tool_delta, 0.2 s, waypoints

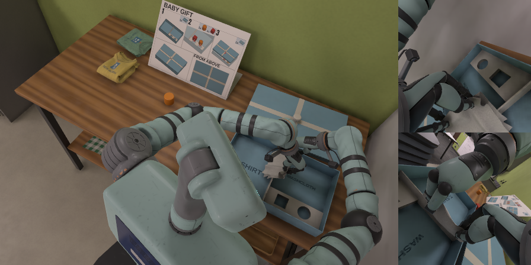R 409 891 517, -4 100 6, -90 -7 44, 0, tips 13 31 105, 17 42 106, 3 42 105. L 374 893 443, -4 100 6, -90 -7 43, 1, tips 11 -28 105, 17 -40 105, 3 -41 105. Base. Camera 994, 5 83 55, 100 -7 0

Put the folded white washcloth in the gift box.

R501484508498499500500t502522491i499485494m501494497 L501484507498499500499t504477491i499512494m501506497
